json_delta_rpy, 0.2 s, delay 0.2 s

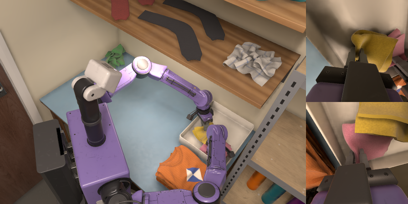R 594 -74 35, 20 -3 -98, 85 50 16, 19. L 626 94 34, 16 -22 -96, -3 -98 22, 15. Base. Camera 33 -549 1189, 25 59 -76, 94 -35 4

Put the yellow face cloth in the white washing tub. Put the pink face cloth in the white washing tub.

{"right": {"position": {"x": -2.1, "y": -1.9, "z": 0.3}, "grip": 0.29}, "left": {"position": {"x": 0.9, "y": 4.2, "z": 1.9}, "rotation": {"roll": 0.0, "pitch": 0.3, "yaw": 0.1}, "grip": 0.35}}
